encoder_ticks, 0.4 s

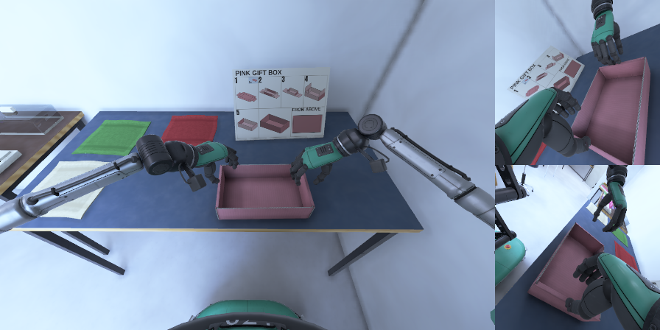R joints 42 50 -43 93 95 -76 -64, 459 -185 118, 0 5 -100, 1 100 5, 39, tips 15 19 124, 21 74 125, 4 74 125, -12 74 121, -27 77 110. L joints 47 55 -61 120 49 -44 19, 463 66 155, 16 -17 -97, -69 68 -23, 51, tips 15 -14 124, 21 -80 125, 4 -80 125, -13 -80 122, -28 -82 109. Torso joints 303. Base. Head 0 44. Camera 111 0 577, 67 0 -74, 0 -100 0
2528,2616,1563,3104,3131,1186,1314,39,15,19,124,21,74,125,4,74,125,-12,74,121,-27,77,110,2585,2668,1359,3408,2608,1547,2259,51,15,-14,124,21,-80,125,4,-80,125,-13,-80,122,-28,-82,109,303,0,0,2048,2048,2549

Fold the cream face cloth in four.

2484,2660,1577,3208,3075,1289,1498,39,15,19,124,21,74,125,4,74,125,-12,75,121,-27,77,109,2585,2668,1359,3408,2608,1548,2259,51,15,-14,124,21,-80,125,4,-80,125,-13,-80,122,-27,-82,109,303,0,0,2048,2050,2548
